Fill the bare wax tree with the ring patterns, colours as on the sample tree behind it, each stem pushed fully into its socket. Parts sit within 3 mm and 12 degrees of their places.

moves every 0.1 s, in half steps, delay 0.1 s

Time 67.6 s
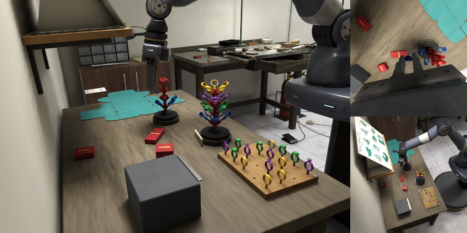C521 R478554452485599497512505599021e561457462

R499552570504514480500
R510544543503510488500
R514534523503506492500
R511520509
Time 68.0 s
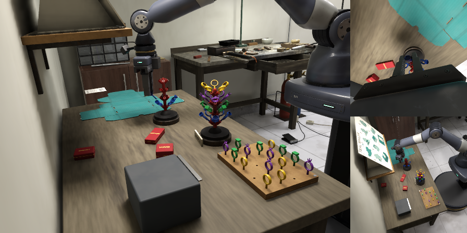C521 R476565468500600499524501597021e552469469

R508510501
R506502499
hold
hold
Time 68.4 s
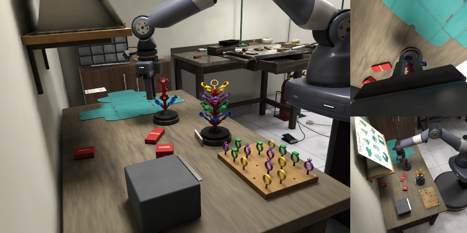C521 R477568469502600500525500597021e551469470

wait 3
R502498498
R504498498
hold
R502498500
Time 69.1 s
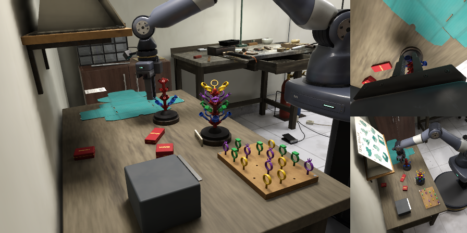C521 R478568469502600500525500597021e551469469

hold
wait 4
R504502498
R506504497
R506504497
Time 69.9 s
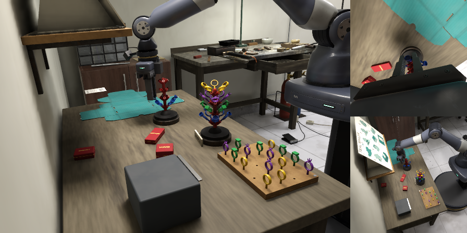C521 R478568469502600500525500597021e551469469

R506504497
R506504499
R506502499
hold
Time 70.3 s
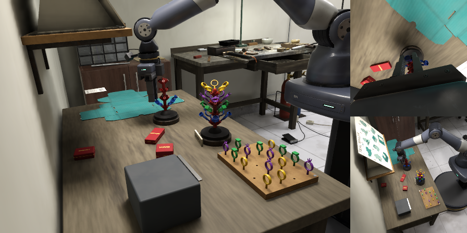C521 R479570468502600500525500597021e551469469

hold
hold
R506502501
R510504501
R510506499
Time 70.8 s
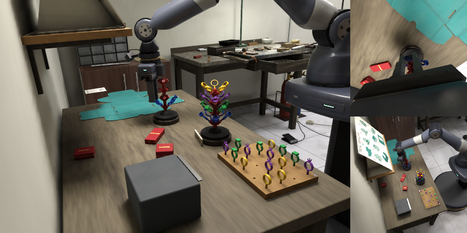C521 R479570468502600500525500597021e552469469

R506504499
R504502498
R506502501
hold
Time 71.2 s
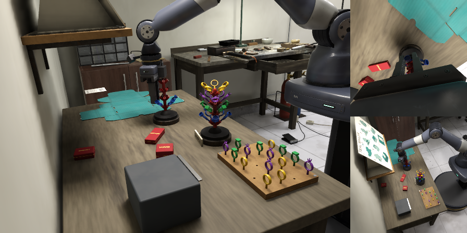C521 R480571468502600500525500597021e552468469

hold
hold
R502498500500500500506
hold
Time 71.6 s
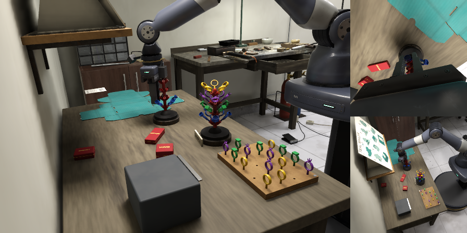C521 R481571468502600500525500597021e552468469

hold
hold
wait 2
R496482502
R490464503
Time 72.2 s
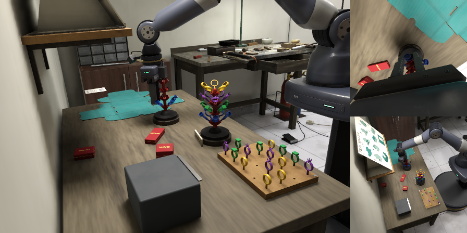C521 R481571468502600500525500597027e552468469

R486442499500498504500
R489424491499492506500
R501408474501486512500
R518404458502482516500
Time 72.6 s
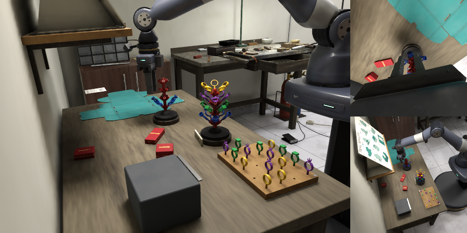C521 R478560467499600500522500598027e555464469

R542408438502478520500
R564422426502478522500
R583440416500480524500
R593458415498482522500
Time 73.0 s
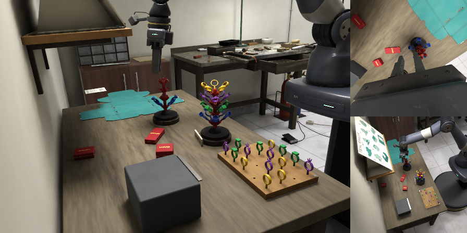C521 R486541454485599500507501600027e571447463

R599472411498482522500
R599484413498482522500
R601494412498482522500
R599506413498484520500
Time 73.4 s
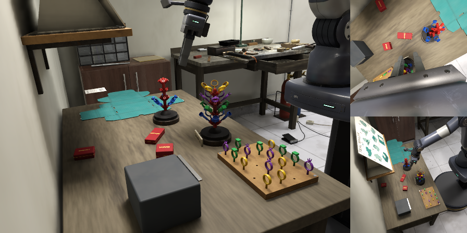C521 R507534435468595496493502600027e595434459

R601518414498484520500
R597528417498484520500
R588536420498484520500
R580542427496486518500
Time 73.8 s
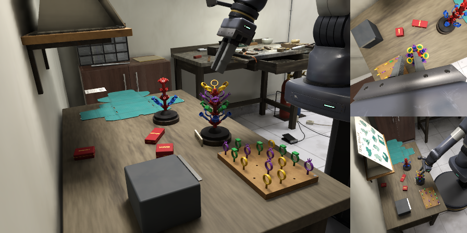C521 R528538417454588490480501598027e609430457

R566546438497490514500
R555546449497492512500
R545544456495492512500
R542548458495492512500
